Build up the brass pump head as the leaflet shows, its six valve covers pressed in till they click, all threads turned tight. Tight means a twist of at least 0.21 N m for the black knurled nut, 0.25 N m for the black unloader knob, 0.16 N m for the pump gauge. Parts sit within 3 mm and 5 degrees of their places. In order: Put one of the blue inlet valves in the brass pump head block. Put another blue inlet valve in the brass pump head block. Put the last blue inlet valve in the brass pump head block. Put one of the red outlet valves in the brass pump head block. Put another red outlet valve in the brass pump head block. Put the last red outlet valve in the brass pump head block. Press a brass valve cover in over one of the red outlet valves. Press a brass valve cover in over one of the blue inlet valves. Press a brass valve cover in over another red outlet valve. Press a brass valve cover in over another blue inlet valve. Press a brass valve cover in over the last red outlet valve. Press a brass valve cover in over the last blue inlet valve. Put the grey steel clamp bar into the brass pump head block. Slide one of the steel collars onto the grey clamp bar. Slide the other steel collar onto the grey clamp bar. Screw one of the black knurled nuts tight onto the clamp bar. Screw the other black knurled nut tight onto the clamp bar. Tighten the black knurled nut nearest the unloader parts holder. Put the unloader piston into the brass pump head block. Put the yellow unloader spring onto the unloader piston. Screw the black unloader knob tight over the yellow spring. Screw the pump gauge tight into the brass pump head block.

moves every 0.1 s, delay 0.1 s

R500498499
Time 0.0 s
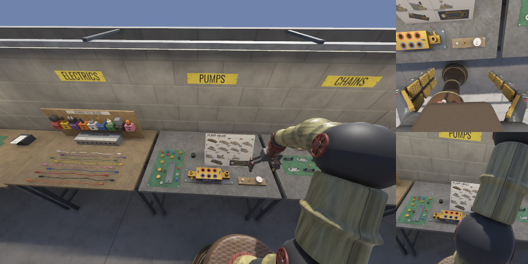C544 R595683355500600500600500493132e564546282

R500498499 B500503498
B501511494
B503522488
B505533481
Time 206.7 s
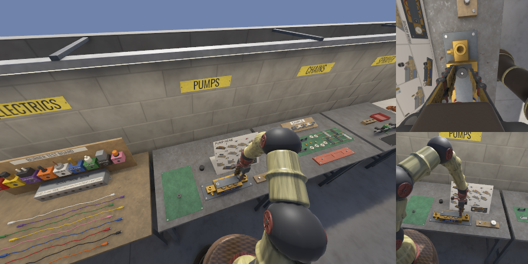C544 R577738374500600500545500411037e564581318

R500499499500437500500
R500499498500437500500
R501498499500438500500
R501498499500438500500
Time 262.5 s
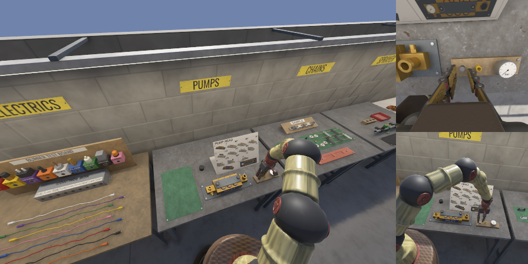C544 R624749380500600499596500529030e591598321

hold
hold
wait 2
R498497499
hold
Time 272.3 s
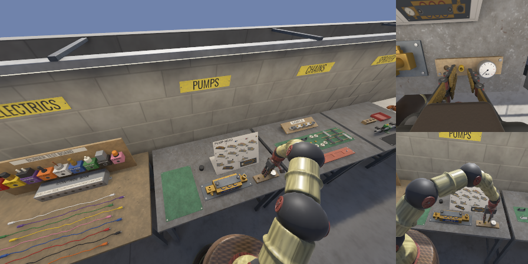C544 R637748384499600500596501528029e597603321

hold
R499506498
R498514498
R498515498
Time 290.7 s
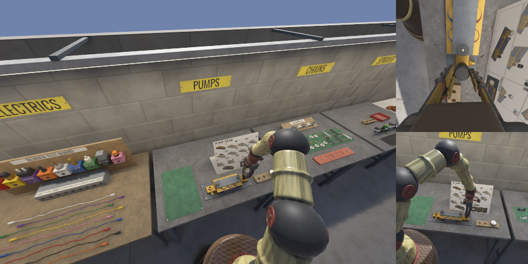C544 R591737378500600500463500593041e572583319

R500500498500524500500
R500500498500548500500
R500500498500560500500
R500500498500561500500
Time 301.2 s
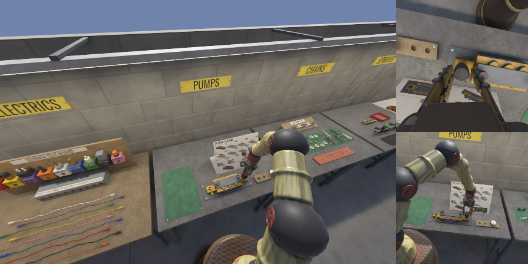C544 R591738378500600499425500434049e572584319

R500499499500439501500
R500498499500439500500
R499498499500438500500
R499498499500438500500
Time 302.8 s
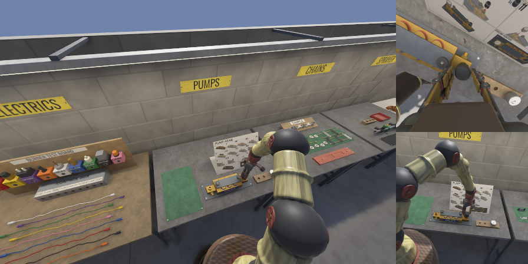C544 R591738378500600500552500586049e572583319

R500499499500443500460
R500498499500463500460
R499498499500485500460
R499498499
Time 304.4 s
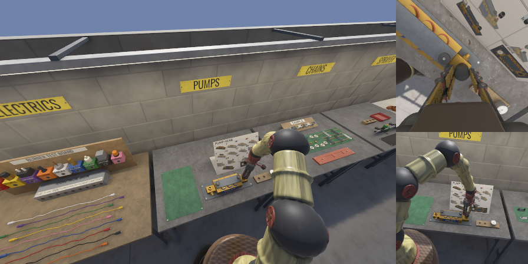C544 R591738378500600500567500574041e572583318

R499499497500562500500
R499499497500562500500
R499499497500562500500
R499499497500562500500
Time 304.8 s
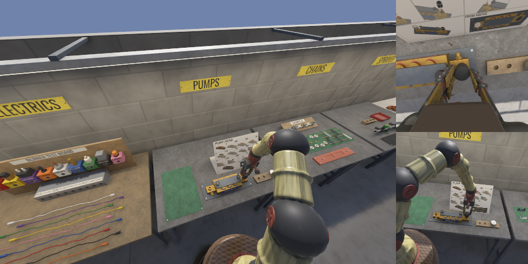C544 R591738378500600500600500498041e572583318

R498499497500562500500
R498498497500562500500
R498498497500562500500
R498498497500562500500
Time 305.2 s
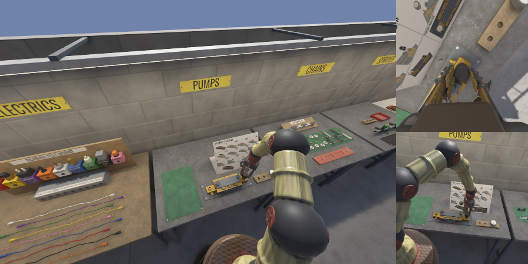C544 R591738378500600500564500423041e572583318

R498498497500562500500
R498498498500562500500
R497498498500562500500
R498498498500562500500
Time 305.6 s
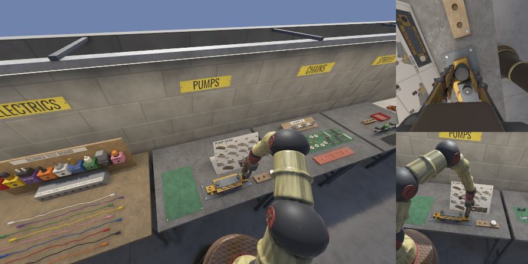C544 R591738378500600500484500401041e572584319

R498498499500562500500
R498498499500562500500
R498498499500562500500
R498498499500562500500
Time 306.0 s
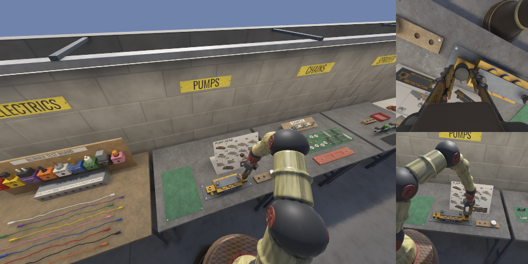C544 R591738378500600500415500448041e572584319

R498498499500558500510
R499498499500538500508
R499498499500516500500
hold
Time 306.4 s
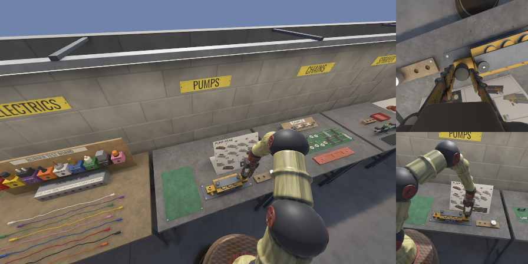C544 R591738378500600499400500500042e572584319

hold
hold
hold
hold
R500498499500476500500
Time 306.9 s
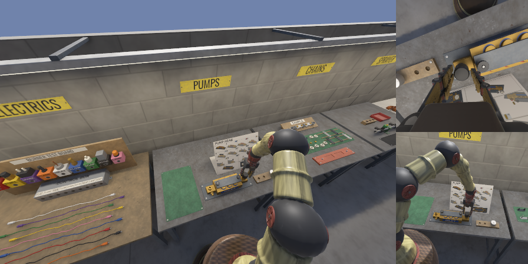C544 R591738378500600499400500500049e572584319

R500498499500452500500
R499498499500440500500
R499499499500439500500
R500499499500439500500
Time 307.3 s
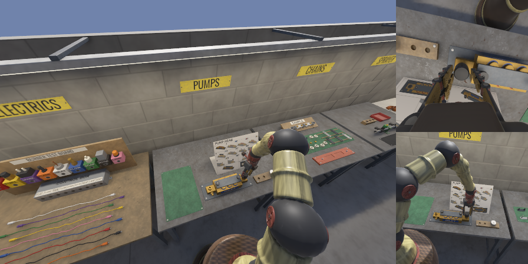C544 R591738378500600499426500433049e572584319

R500498499500439501500
R500498499500439501500
R500498499500439500500
R500499498500439500500
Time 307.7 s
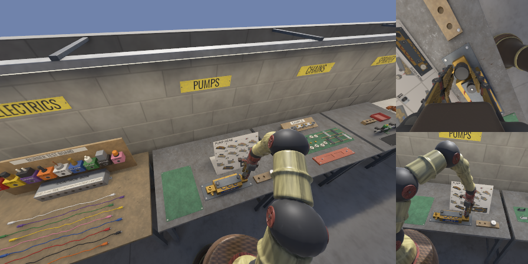C544 R591738378500600500502500400049e572584319

R499498499500439500500
R499498499500439500500
R500498499500438500500
R500498499500438500500
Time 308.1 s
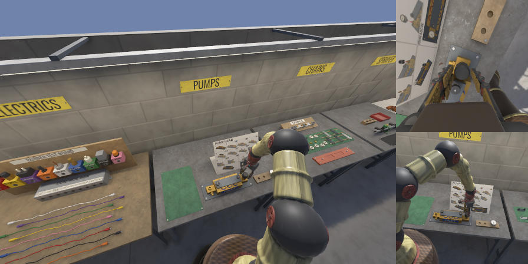C544 R591738378500600500577500437049e572584319

R500499499500439500500
R500499499500439500500
R500499499500439500500
R500498499500439500500
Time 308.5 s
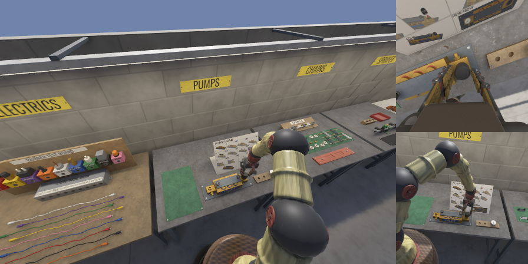C544 R591738378500600500598500518049e572584319

R499498499500439500500
R499498499500439500500
R499498499500439500500
R500498499500439500500
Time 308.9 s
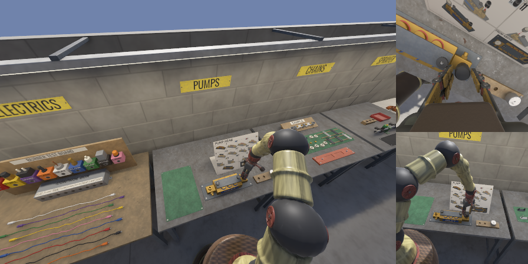C544 R591738378500600500551500586049e572584319

R500498499500443500460
R500498499500462500460
R500499499500484500460
hold
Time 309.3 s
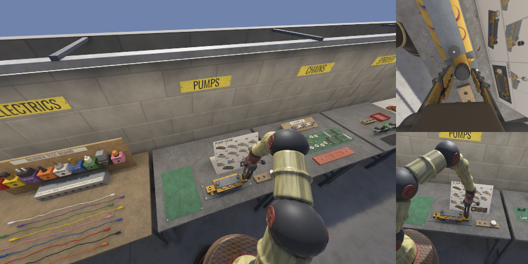C544 R591738378500600499498501600048e572584319

hold
R499498498500501500460
R499498498500501500490
R499498498500500500490
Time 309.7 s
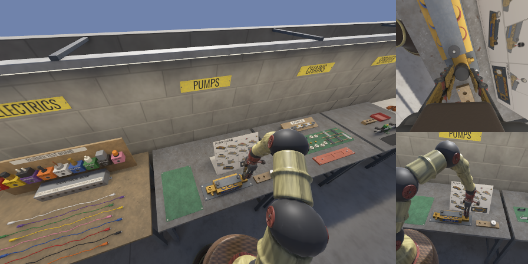C544 R591738378500600500499500600041e572584319

R499498498500500500490
hold
R499498498500504500500
R499498498500525500500
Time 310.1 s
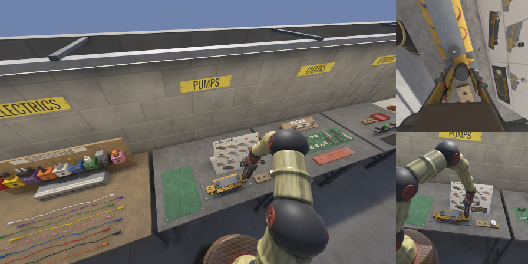C544 R591738378500600500500500600041e572584319

R499498498500548500500
R499498498500561500500
R499498497500564500500
R499498497500564500500
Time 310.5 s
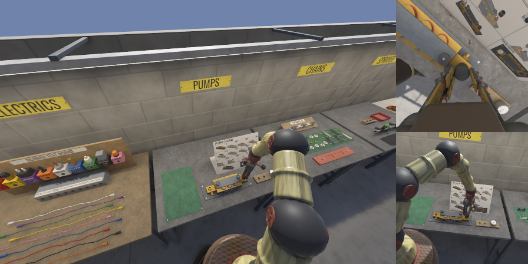C544 R591738378500600500568500573041e572584319

R499498497500564500500
R499498497500564500500
R499498497500564500500
R498498497500564500500
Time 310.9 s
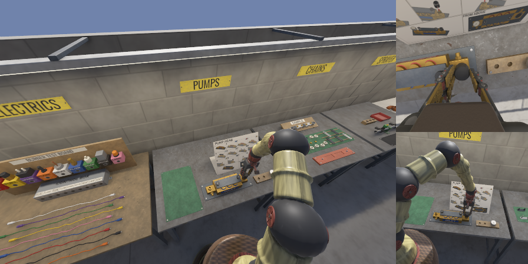C544 R591738378500600500600500494041e572584318

R498498497500564500500
R498498498500564500500
R498498498500565500500
R498498498500565500500
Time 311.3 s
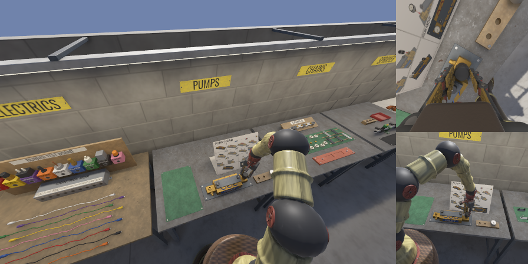C544 R591738378500600500558500419041e572584319

R498498498500564500500
R498498498500564500500
R498498498500564500500
R498498498500564500500
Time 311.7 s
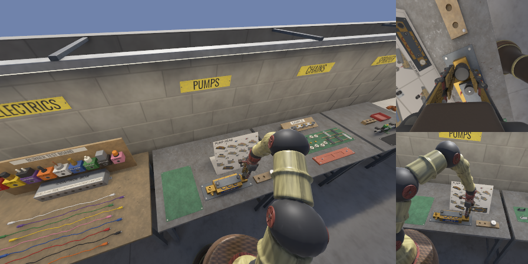C544 R591739378500600500473500404041e572584319

R498498498500562500500
R498498499500553500500
R498498499500542500500
R499498499500531500500
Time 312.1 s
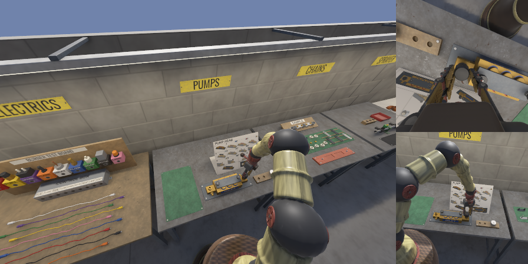C544 R591739378500600500416500446041e572584319

R499498499500524500500
R499498499500515500500
hold
hold
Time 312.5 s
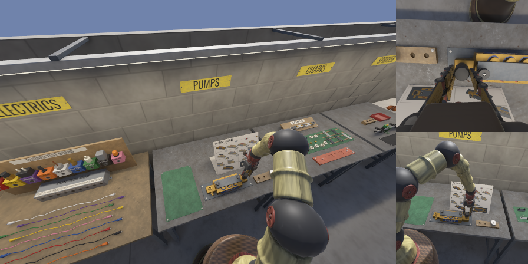C544 R591739378500600500406500465041e572584319

R499498499500502500510
R499498499500502500508
hold
hold
hold
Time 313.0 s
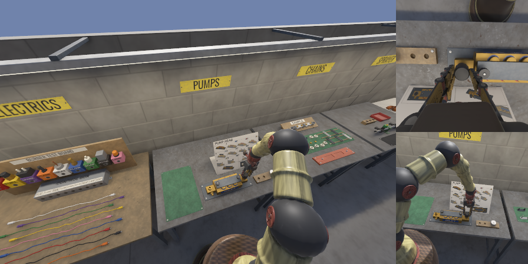C544 R591739378500600500406500466043e572584319

hold
R500498499500500500500
hold
hold
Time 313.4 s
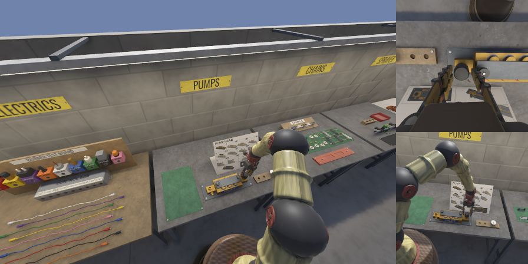C544 R591738378500600500406500466049e572584319

hold
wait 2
R499490499
R500480499500499500515
R502467499500493500500
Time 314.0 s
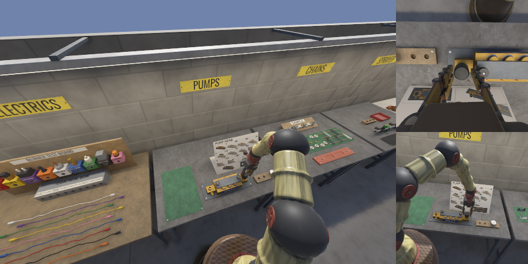C544 R591735378500600500406500466049e571582317

R505461499500485500500
R514466502500470500500
R524478504500457500500
R531491505499450500500
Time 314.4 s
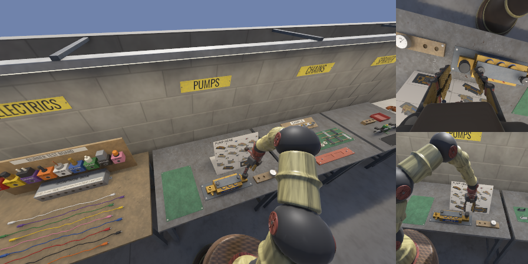C544 R597723379500600500425500433064e573575314

R535498506499449500500
R534504505499449500500
R533506505500449500500
R532507504501448499500
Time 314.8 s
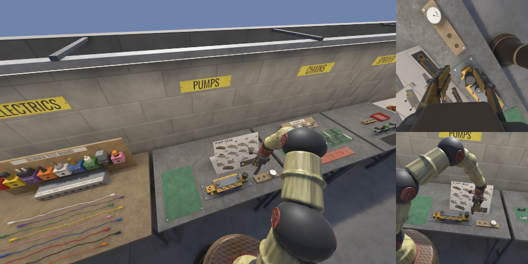C544 R610724381499600499488499401064e580579314

R532508504501448499500
R532507504500449499500
R531508505500449499500
R532508506500448500500
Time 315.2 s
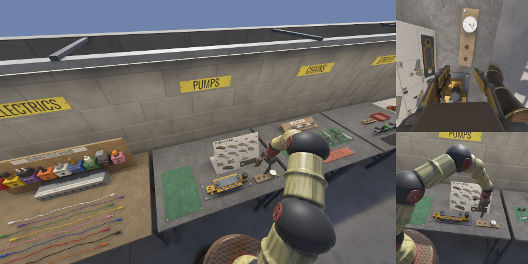C544 R624728384500600500556500417064e587586317

R532508505500448500500
R532507505500449499500
R531507505501449499500
R531508504501449499500
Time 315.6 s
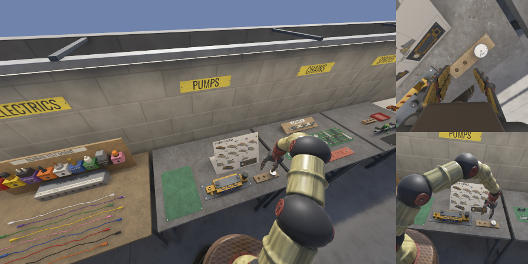C544 R637732386500600500597500476064e595593318

R531508505500448500500
R531510505500448499500
R529511505500450499500
R523515503501456499500
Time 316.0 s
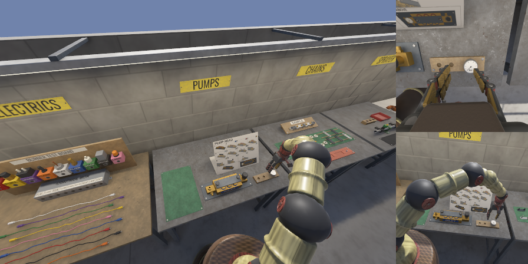C544 R650737388500600499589501546064e602603320

R516517502501465500500
R508517500501479499500
R502513499500492499500
R499506499
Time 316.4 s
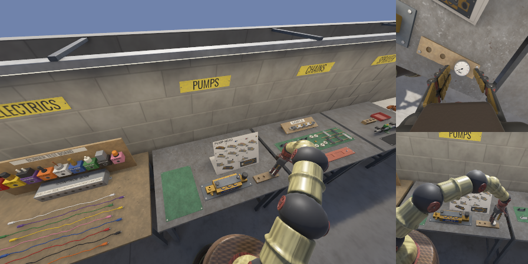C544 R654744389500600500569500573064e605610321

R498501499
R499498499
hold
hold
hold
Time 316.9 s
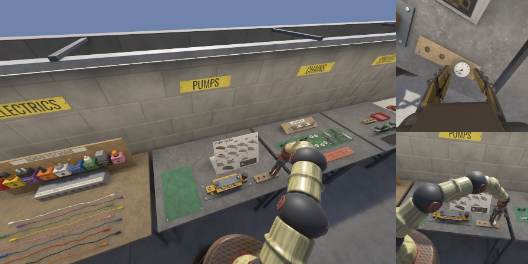C544 R654745389500600500569500572064e605611321

hold
R498498499
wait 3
R498506499
R498514499
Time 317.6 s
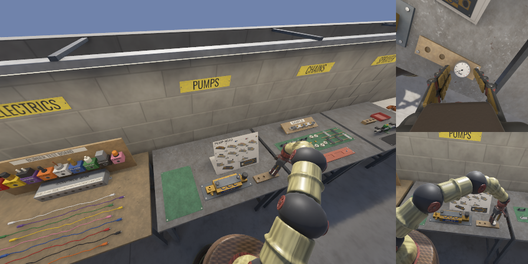C544 R654746389500600500569500572064e605611322

R498516499
R499509499
R499502499
hold
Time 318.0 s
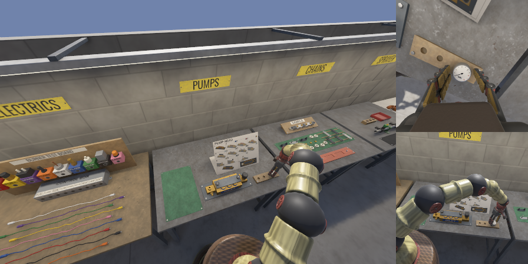C544 R654751389500600500569500572064e605615322

R499498498
R499498499500500500460
R499499499500500500460
R499498499500500500460
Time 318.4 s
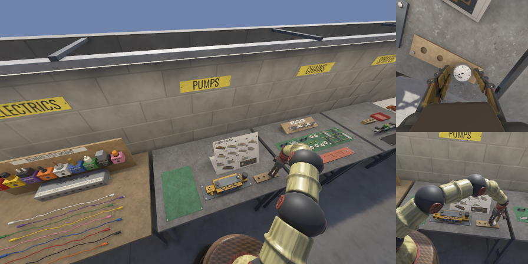C544 R654751389500600500569500572064e605615323

hold
hold
hold
hold
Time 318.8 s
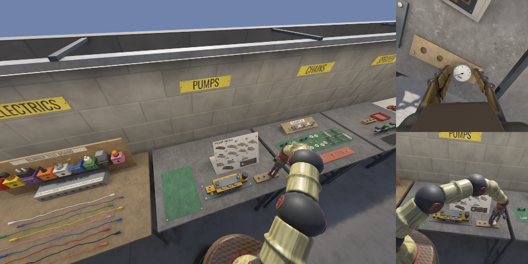C544 R654751389500600500569500572058e605615322

R499498499501500500460
R499498499500500500460
R499498499500500500490
R499498499500500500490
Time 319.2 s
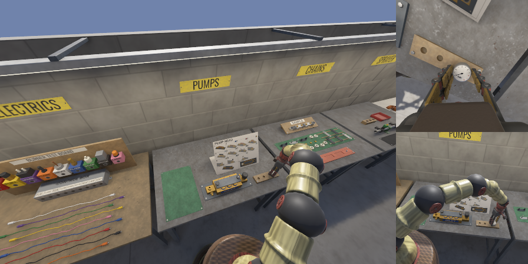C544 R654751389500600500569501572051e606615322

R499498499501500500490
hold
hold
hold
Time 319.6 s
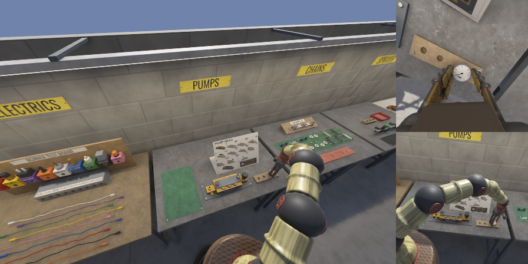C544 R654751389499600500569500572050e606615322

hold
R498490499
R498479499
R498461499500500499500
R495449498
R483446495
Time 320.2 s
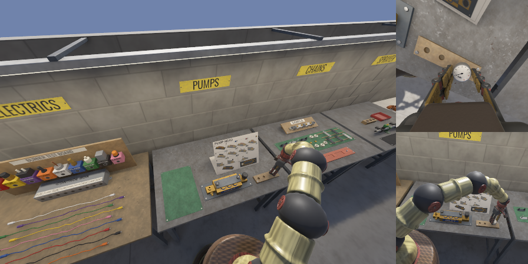C544 R653741388500600501569499572050e603605319

R468454491
R453468488
R445480487
R441489485499500501500
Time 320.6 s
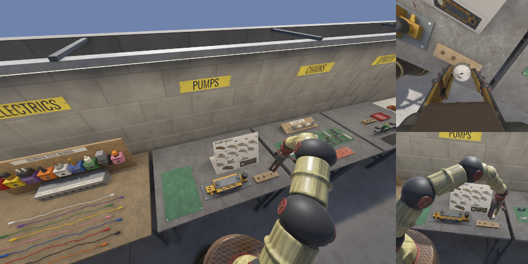C544 R640726386501600501569499572050e593588316

R442492485
R442494485
R441494485
R440494484
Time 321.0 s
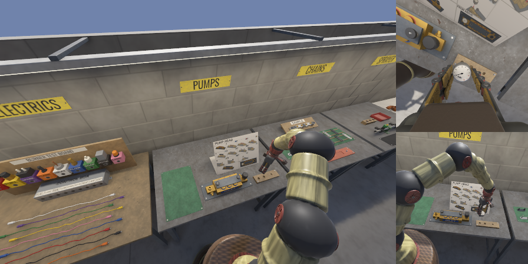C544 R617723380501600500569499572050e581578313

R441493485
R441494484
R441494485
R441494485
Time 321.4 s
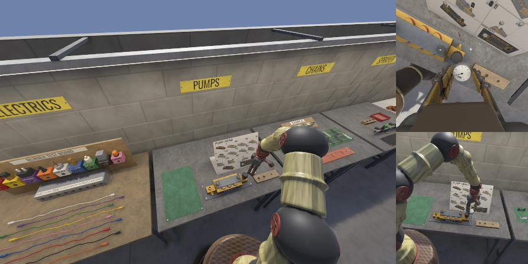C544 R594721374501600500569499572050e569571310

R442494485
R442494484
R442494485
R442494485
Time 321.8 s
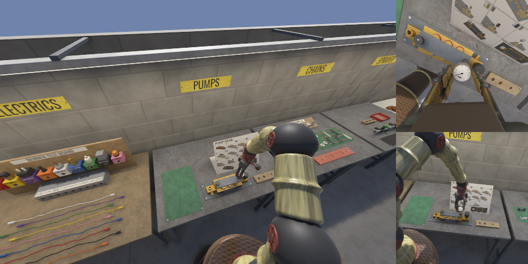C544 R570719369501600500569499572050e557566306

R442494485
R442494485
R442494486
R442495485
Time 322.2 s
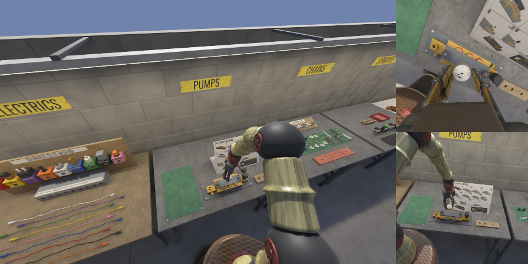C544 R547718363501600500569499572050e545562302

R443498485
R449510486
R458524489
R475537493
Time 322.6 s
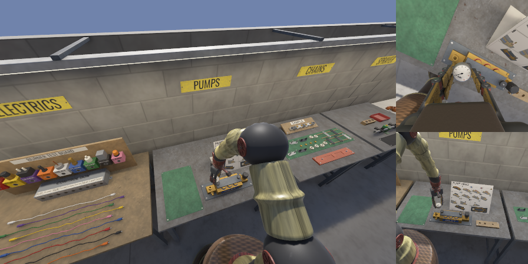C544 R526720358501600500569499572050e534564303

R490540497
R499532499
R502519500
R501507499
